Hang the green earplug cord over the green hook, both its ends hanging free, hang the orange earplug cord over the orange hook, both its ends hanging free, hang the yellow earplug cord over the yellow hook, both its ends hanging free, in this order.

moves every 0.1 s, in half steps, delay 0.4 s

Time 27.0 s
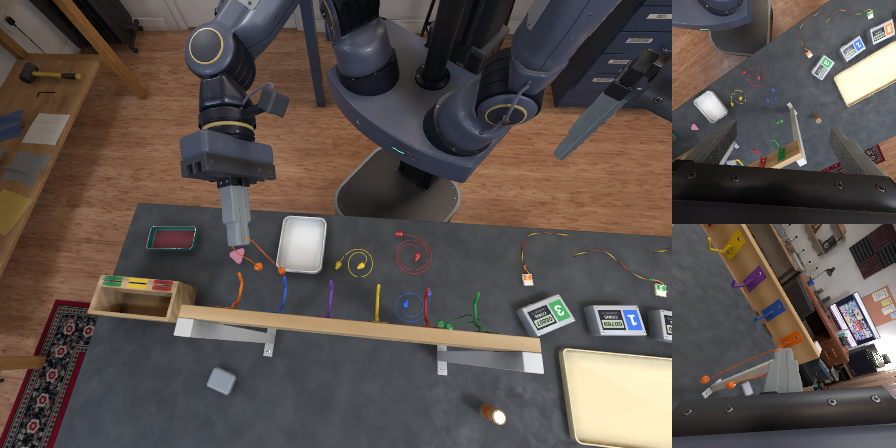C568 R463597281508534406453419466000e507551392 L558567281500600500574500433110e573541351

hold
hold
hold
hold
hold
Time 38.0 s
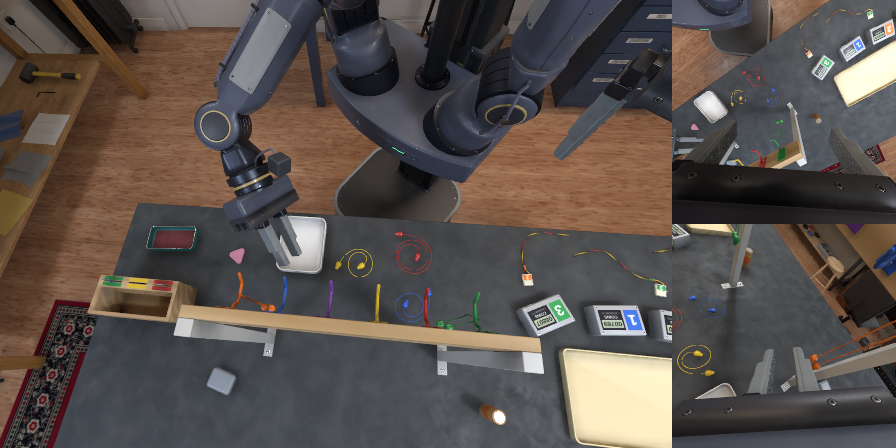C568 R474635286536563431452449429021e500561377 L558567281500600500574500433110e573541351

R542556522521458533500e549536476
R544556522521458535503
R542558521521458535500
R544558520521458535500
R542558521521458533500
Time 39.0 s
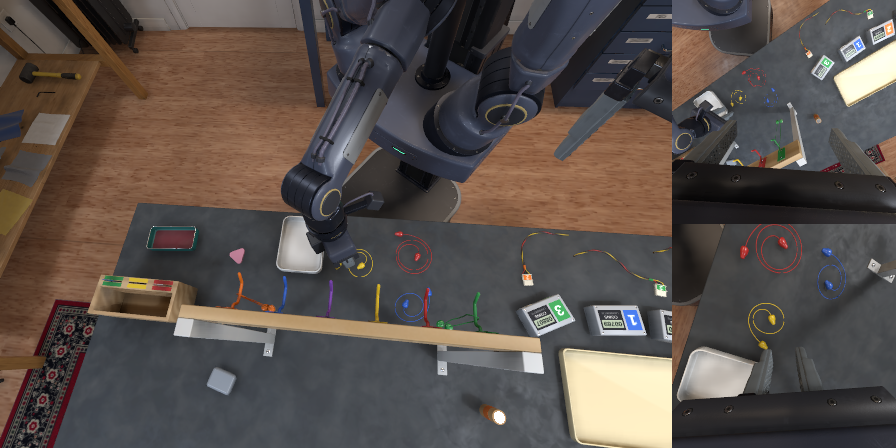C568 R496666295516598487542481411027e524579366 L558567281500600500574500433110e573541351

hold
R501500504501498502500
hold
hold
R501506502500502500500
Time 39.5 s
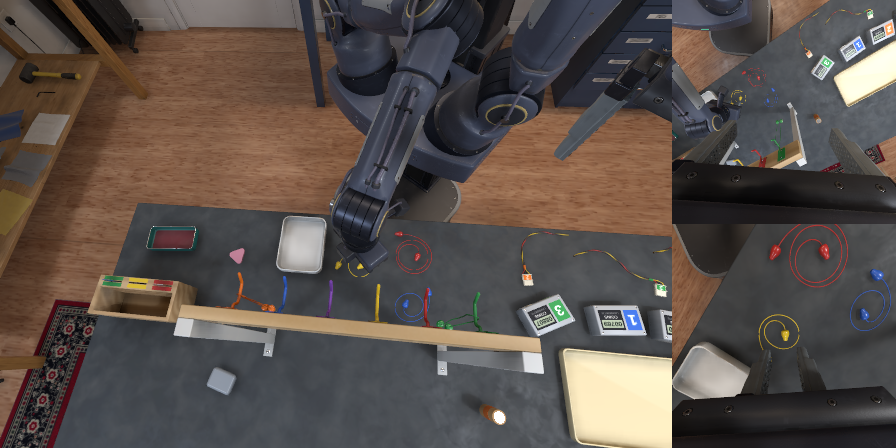C568 R502674298501600500561500421030e534588365 L558567281500600500574500433110e573541351

R501518502500504500500
R501538502500506500500
R500550500499508498500
R500558500499508498500
R500556500500508500500
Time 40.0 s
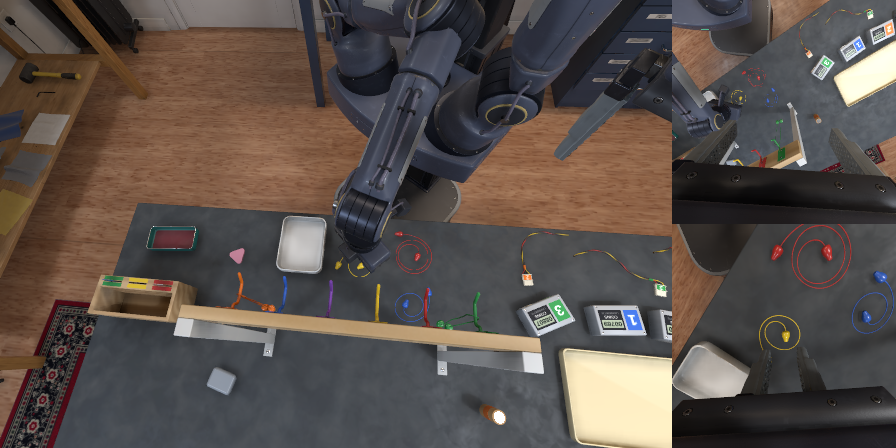C568 R502675298500600500562501422030e534589364 L558567281500600500574500433110e573541351

R502546499
R501536502498502501479
R499522502e505518496
R499512502
R501504502
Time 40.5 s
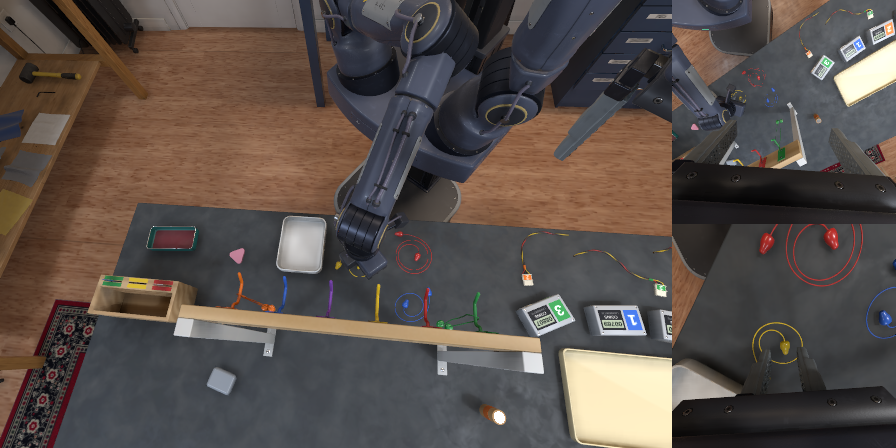C568 R503687298500600501557501418030e533595361 L558567281500600500574500433110e573541351

hold
hold
hold
hold
R501498502500500500496
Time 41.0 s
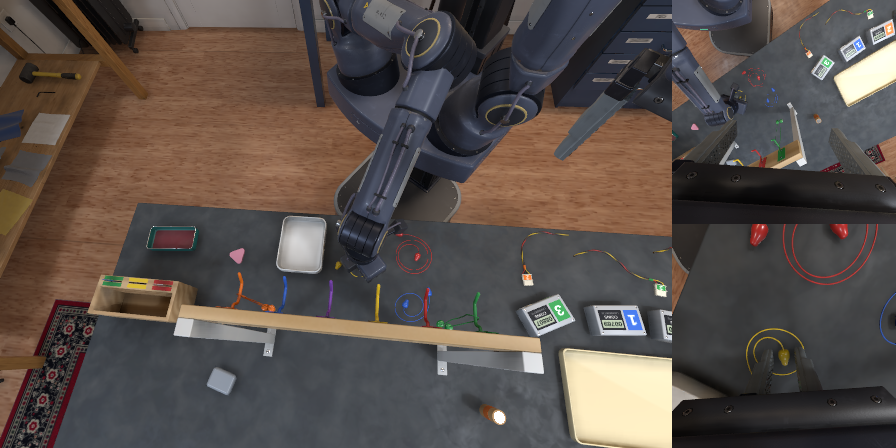C568 R503693297500600500556500417018e534599360 L558567281500600500574500433110e573541351

R501498502500500500504
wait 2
R499494502
R499486502
R499470502496500499500
R501454502492500500500
R501438502487502500500
R499428502483504499500
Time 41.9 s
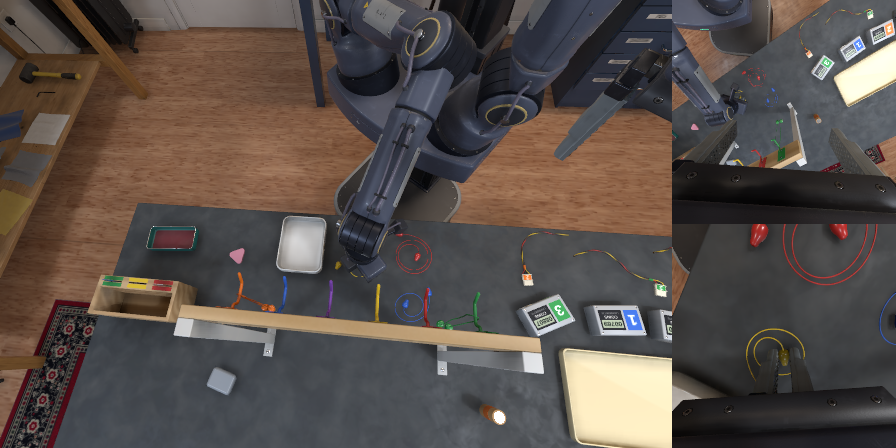C568 R503693297500600500556500417013e534599360 L558567281500600500574500433110e573541351

R494428500482508495500e506446534
R491430499481510493500e499450530
R487430498479516488500e488448529
R484420496478520484500e481440533
R480410496475526480500e476436537
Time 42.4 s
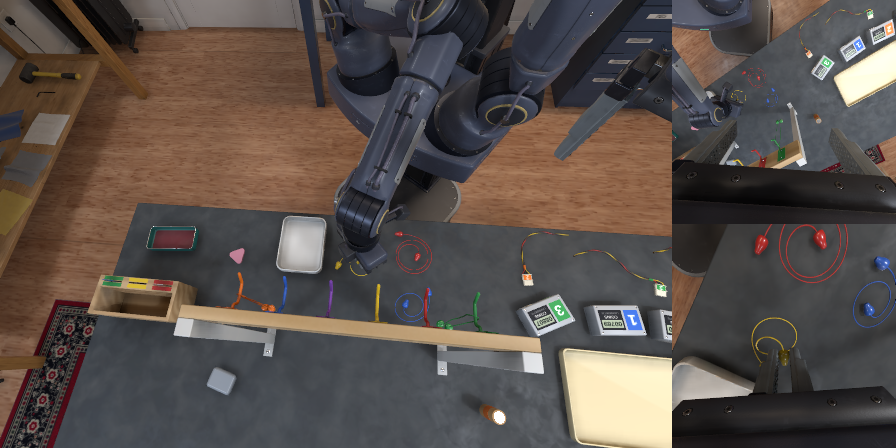C568 R502679297500599490554491417013e535589365 L558567281500600500574500433110e573541351

R480404496472528477500e474434544
R479398494468530476500e473434548
R477396494468528476500e474438552
R479396494470528478500
R479396494470530476500
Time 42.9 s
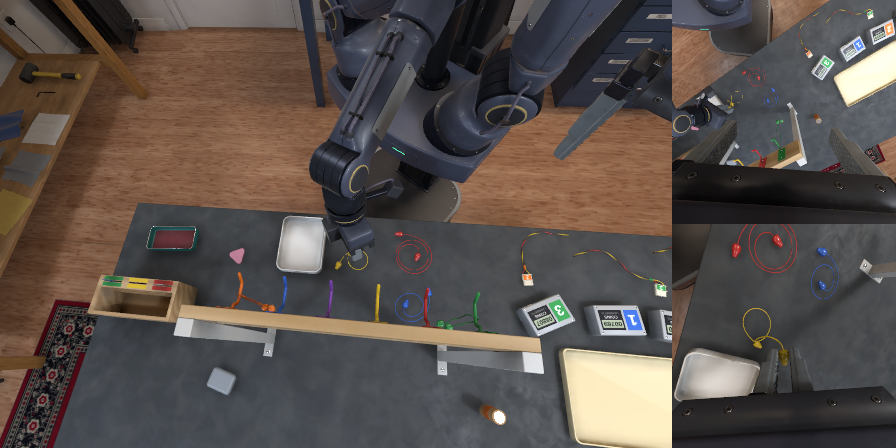C568 R499659296509595470537469413013e532574374 L558567281500600500574500433110e572541351

R480398496470530476500
R478396496468530476500e484458555
R479396494468528478500e489466552
R479398494470528478500e488472550
R480404496472528477500e488476548
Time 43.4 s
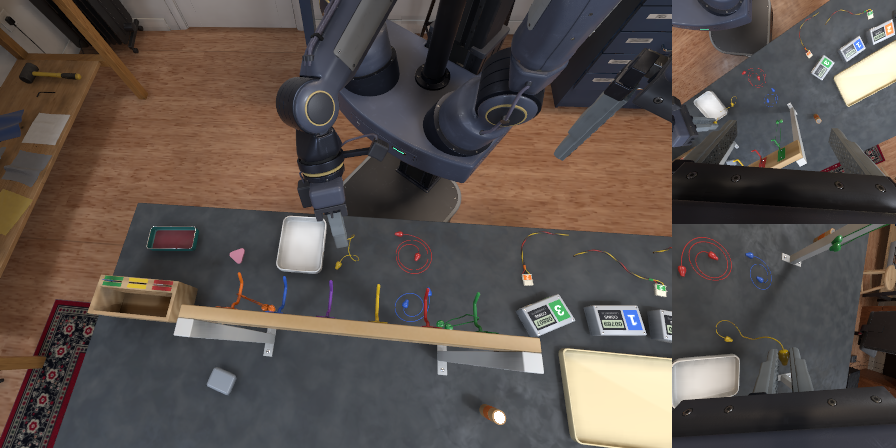C568 R493633294516580442505440420013e526559387 L558567281500600500574500433110e572541351

R482414497473524481500e492480542
R484428496477520486500
R489444497482516489500
R492462500489512491500
R494474502494506494500
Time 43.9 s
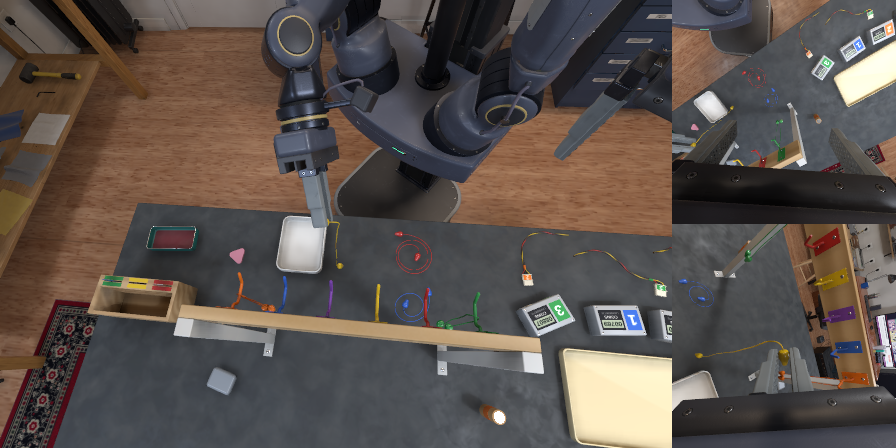C568 R488608292512558420473424441013e522550401 L558567282500600500574500433110e572541351

R497488503497502497500
hold
R501498504498500501500
hold
hold
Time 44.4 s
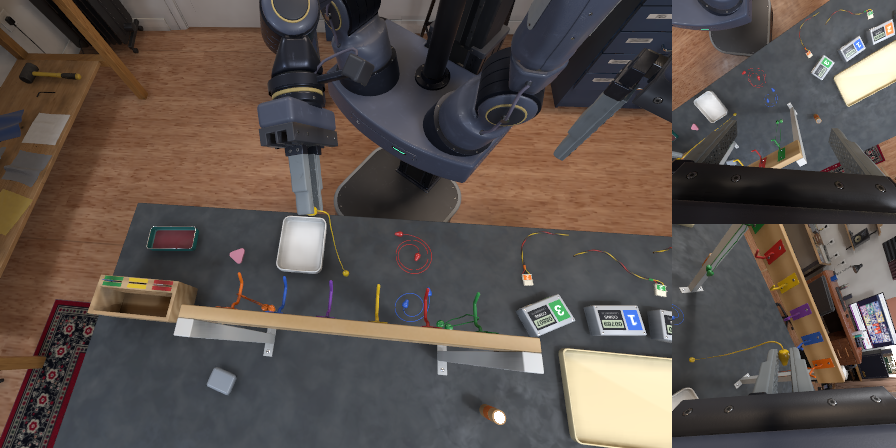C568 R485597291507548412461420453013e521547407 L558567281500600500574500433110e572541351

hold
hold
hold
hold
hold
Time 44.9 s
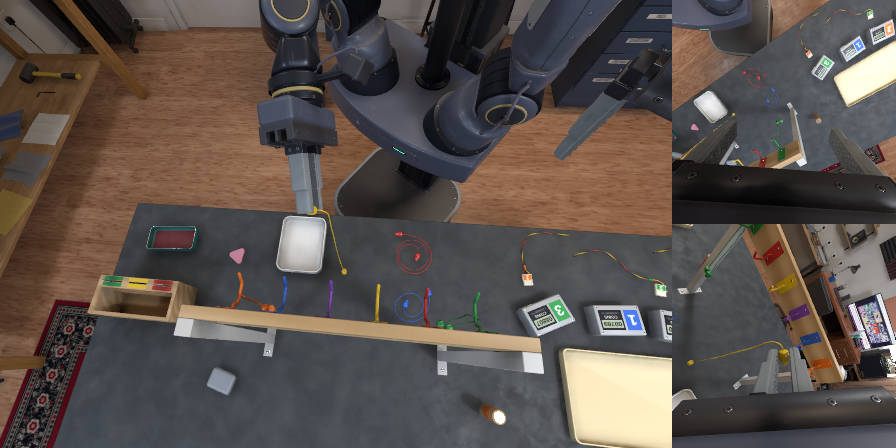C568 R485597291507547412461420454013e521547407 L558567282500600500574500433110e572541351

hold
hold
hold
hold
hold
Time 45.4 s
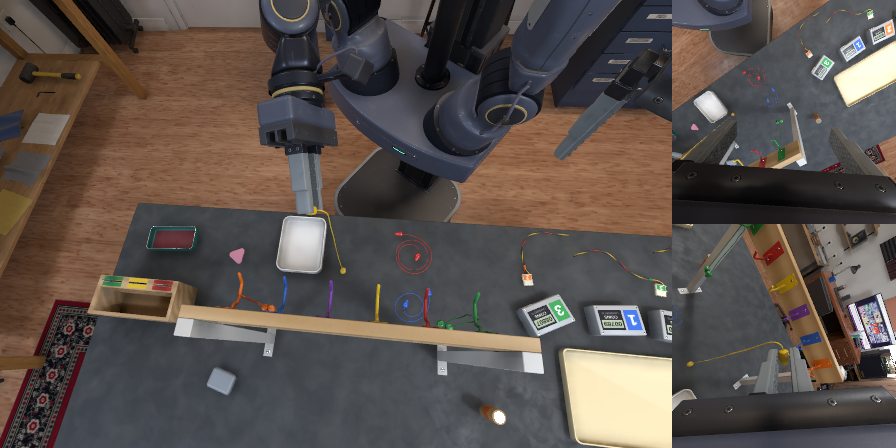C568 R485597291507547412461420454013e521547407 L558567281500600500574500433110e572541351

hold
hold
hold
hold
hold
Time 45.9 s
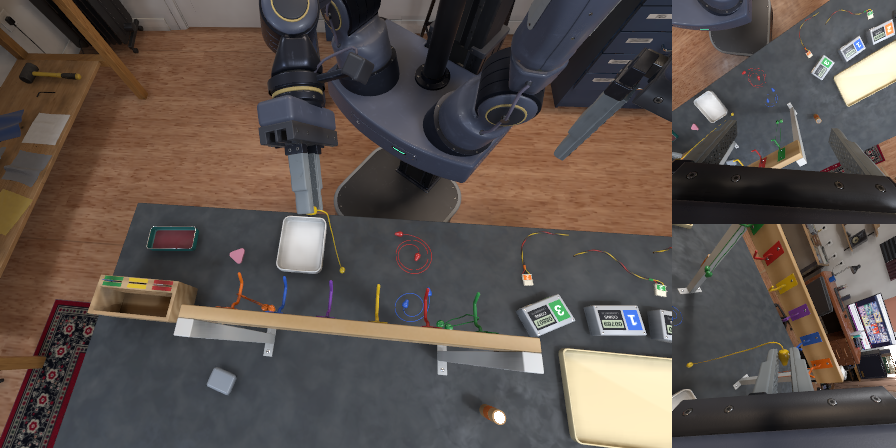C568 R485597291507547412461420454013e521547407 L558567281500600500574500433110e572541351

R502498501
R508498500
R515498495
R520500492
R528500489
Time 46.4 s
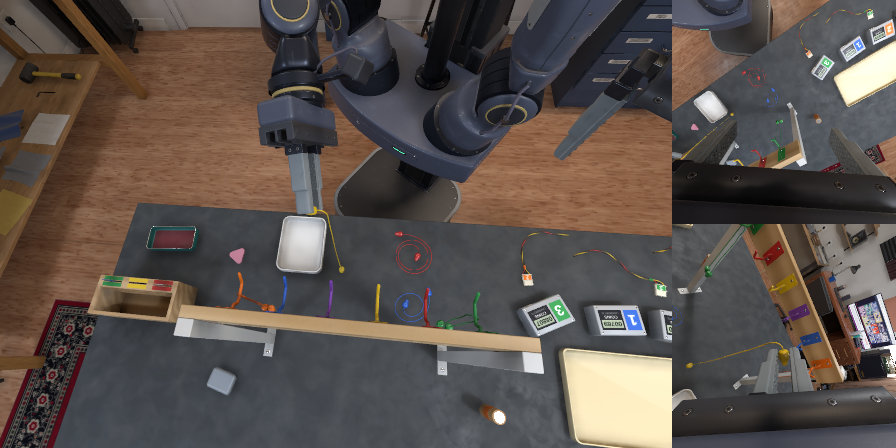C568 R485597291507547412461420454013e521547407 L558567281500600500574500433110e572541351

R535498485e529512491
R541496483
R544498480
R543498476
R542498472
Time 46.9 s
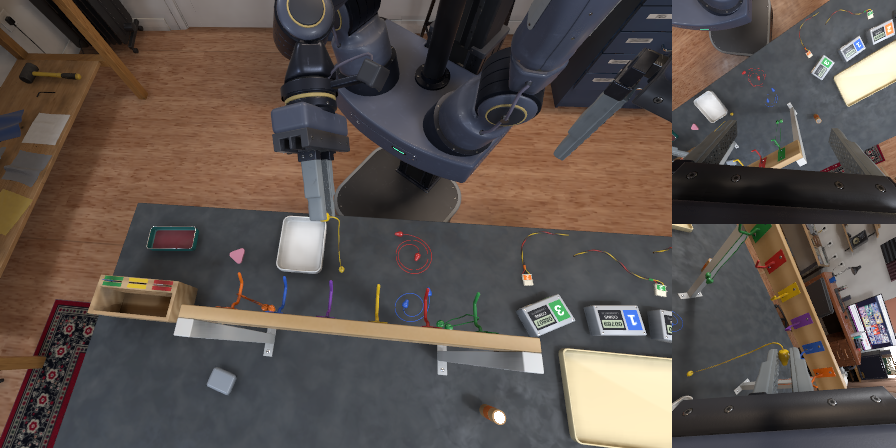C568 R490597289507547412461420454013e523548406 L558567281500600500574500433110e572541351

R540498467
R539498463
R534498460e525528467
R528498462
R519498465
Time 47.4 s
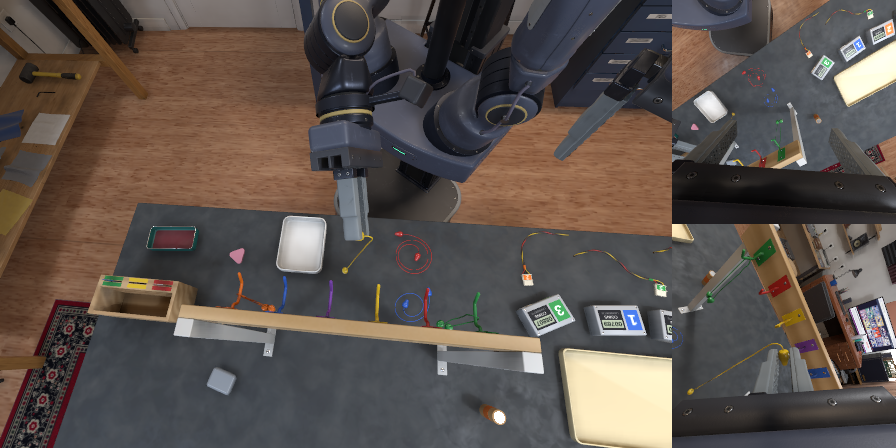C568 R501597281507547412461420454013e530552403 L558567281500600500574500433110e572541351

R509498468
R504498472
R500498473
R497498476
R492500480
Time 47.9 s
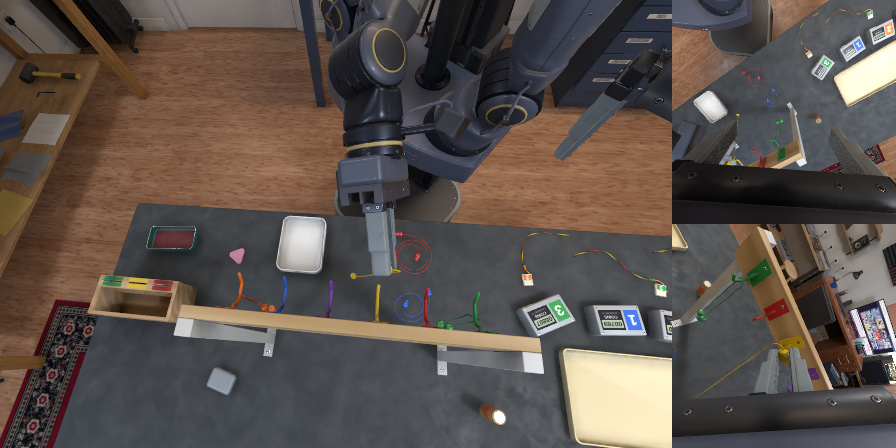C568 R508597271507547412461420454013e535558395 L558567281500600500574500433110e572541351

R481502487498500499500
R472504492496500499500
R466510498495502497500
R470518503495502497500
R476530505494504495500e488498493
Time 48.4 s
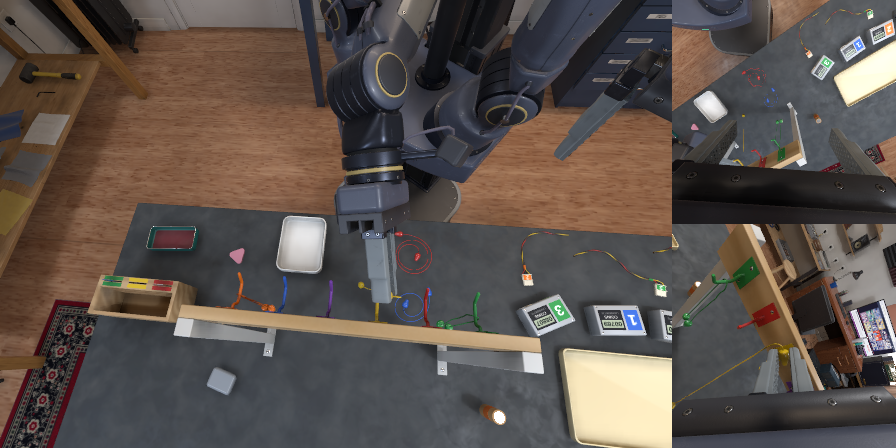C568 R508597263507547412461420454013e533562388 L558567281500600500574500433110e572541351

R487542504495504491500e491502492
R495550504496506487500e492506488
R499554502495506485500e494508487
R501554504495506485500e502512485
R499552504498506486500e507516481
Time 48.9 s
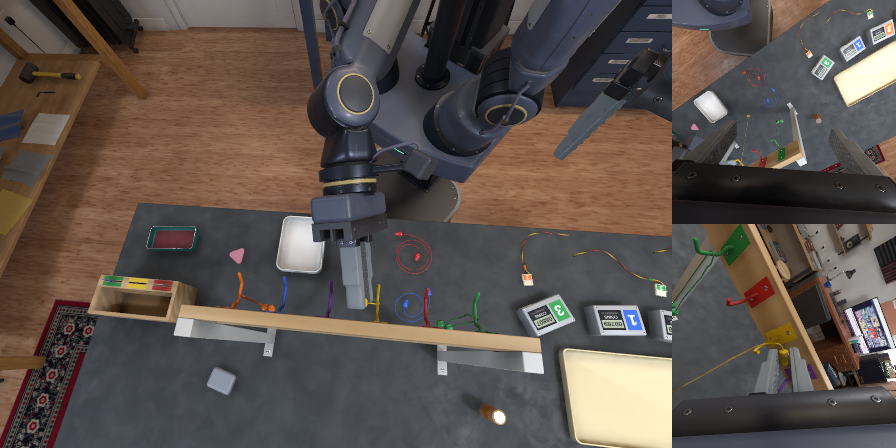C568 R501603263507543410458419458013e528560386 L558567282500600500574500433110e572541351

R499548504499508484500
R501548504498508480500
R499552504497508478500
R499556502499508477500
R501554502499508477500
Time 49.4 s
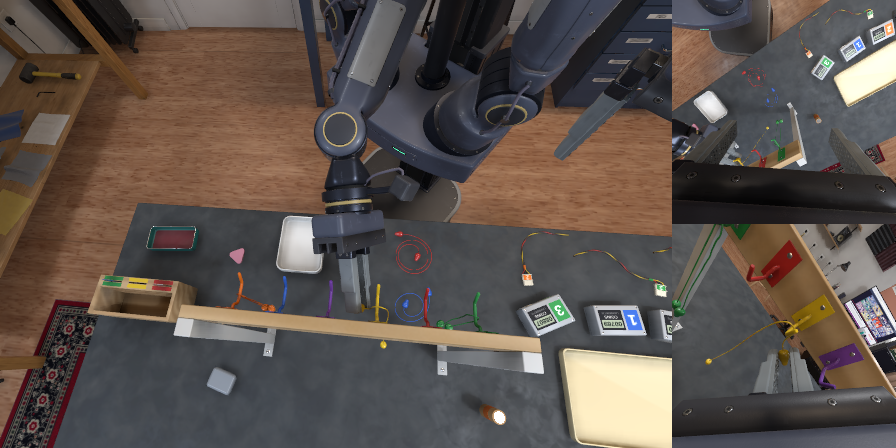C568 R500616263507539408446424463013e528563382 L558567281500600500574500433110e573541351

R501554504499510477500
R499558504499510475500
R499556502499510477500
R499550502500508479500e507534477
R501542504499506482513
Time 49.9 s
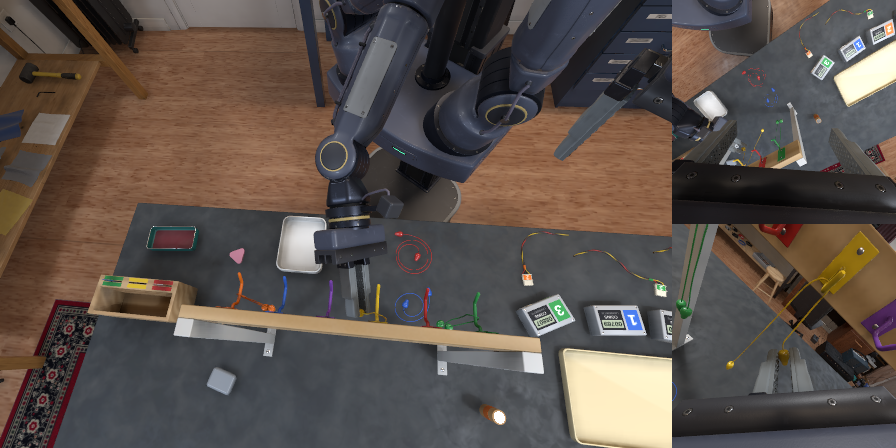C568 R500630263508537407429437469013e530569377 L558567281500600500574500433110e573541351

R501530504500504485500
R501518502500504492500
R499506502
hold
hold
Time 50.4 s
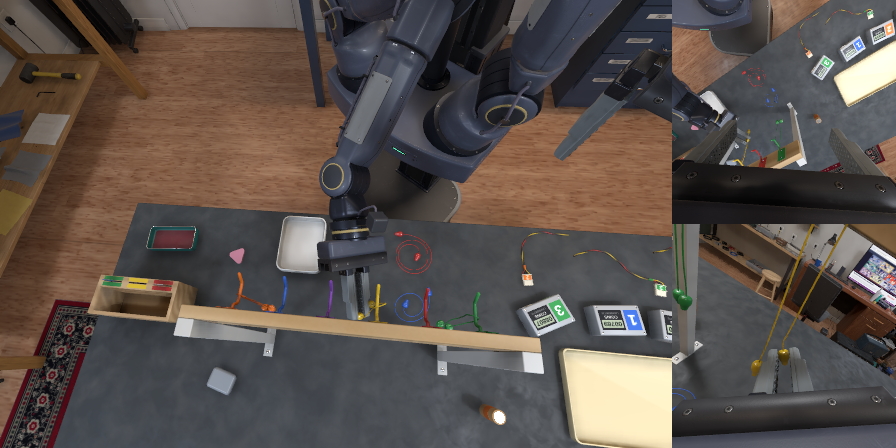C568 R500644263508535406416451475013e532577371 L558567281500600500574500433110e572541351

hold
hold
hold
hold
hold
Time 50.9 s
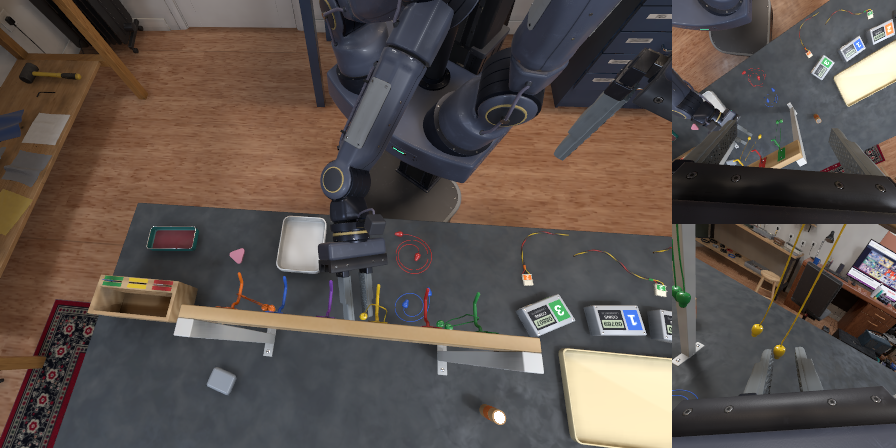C568 R500645263507534406415453476026e532578370 L558567281500600500574500433110e572541351

hold
hold
hold
hold
hold
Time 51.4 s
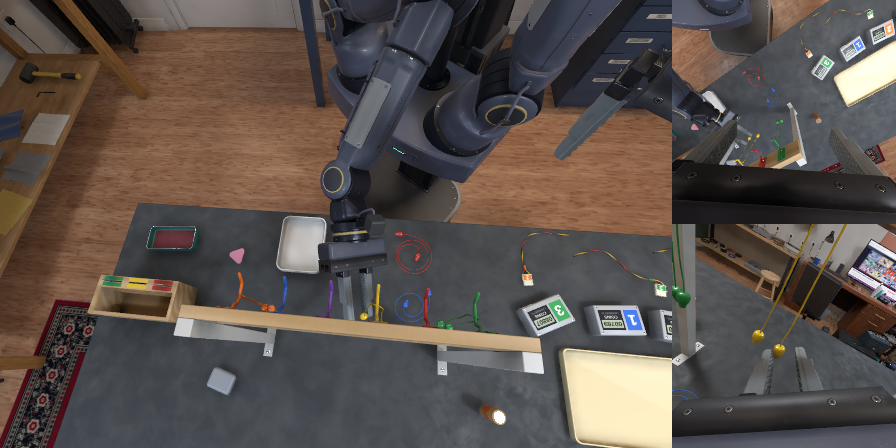C568 R500645263507535406415453476026e532578370 L558567281500600500574500433110e572541351

hold
hold
hold
R499498511
R498496520
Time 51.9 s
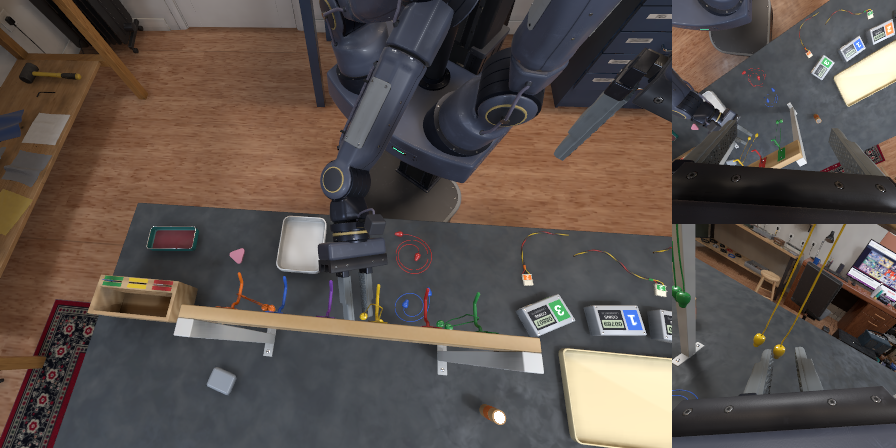C568 R500645263507535406415453476026e532578370 L558567281500600500574500433110e572541351

R497494537
R495492552
R495492566
R493490580
R493490586
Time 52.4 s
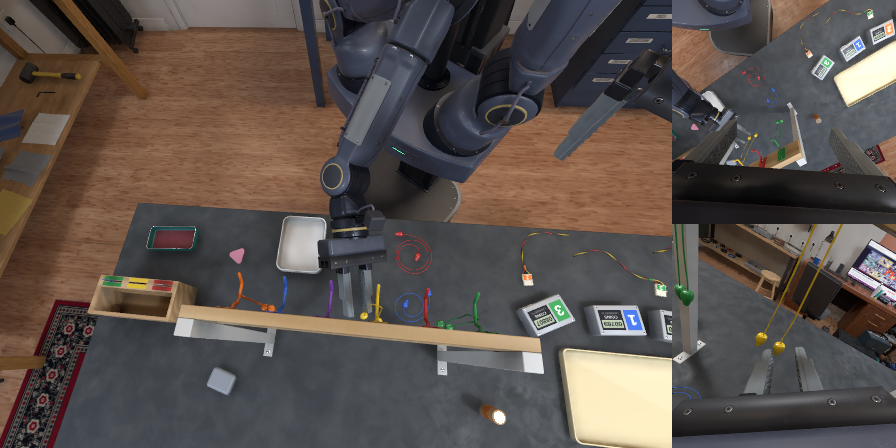C568 R500645265507534406415453476026e532578371 L558567281500600500574500433110e572541351

R493490586e513472536
R494492575e511478530
R495494560e508484525
R496496541e501488516
R498498528e501492510
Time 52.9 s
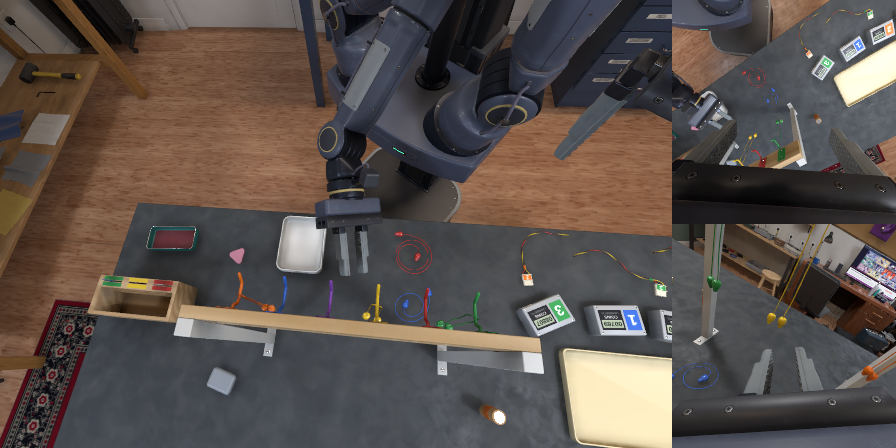C568 R499643284507534406415453476026e535571378 L558567282500600500574500433110e572541351

R498496513e499496504
Re501500502
hold
hold
hold
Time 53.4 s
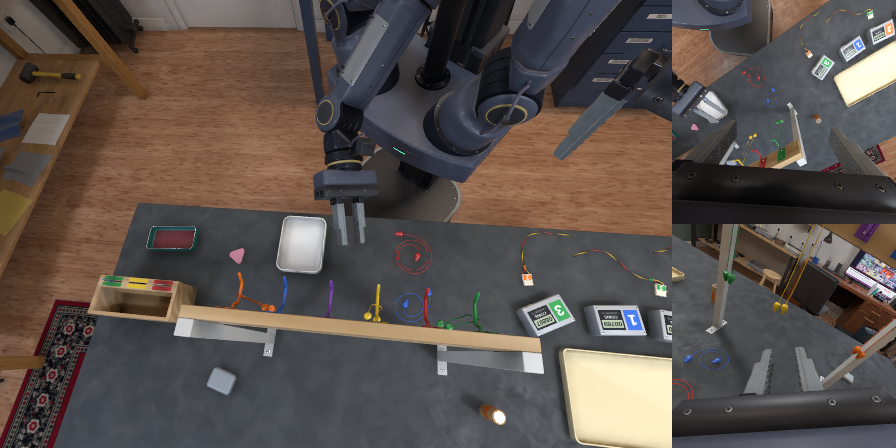C568 R498642295507534406415453476026e537566384 L558567281500600500574500433110e572541351

hold
hold
hold
hold
hold
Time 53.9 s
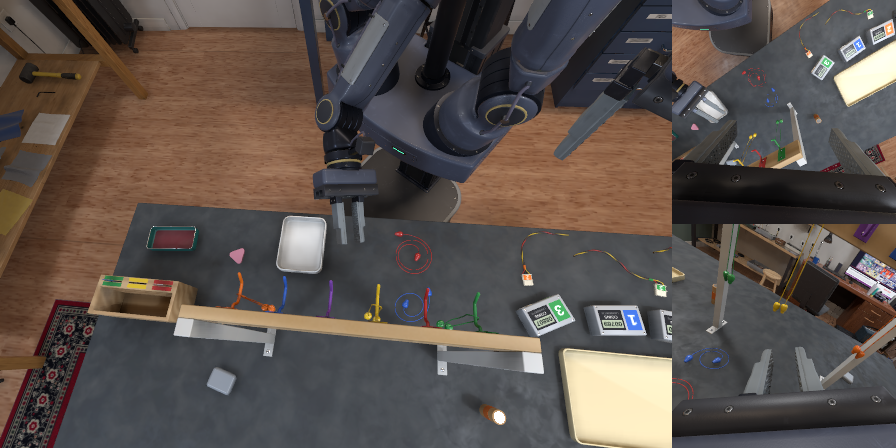C568 R498642295507535406415453476026e537566385 L558567282500600500574500433110e572541351

hold
hold
hold
hold
hold
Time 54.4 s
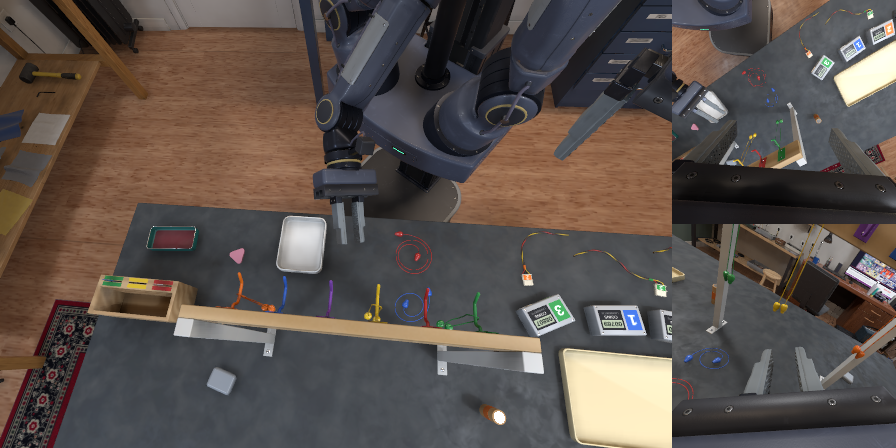C568 R498642295507535406415453476026e537566385 L558567281500600500574500433110e572541351

done
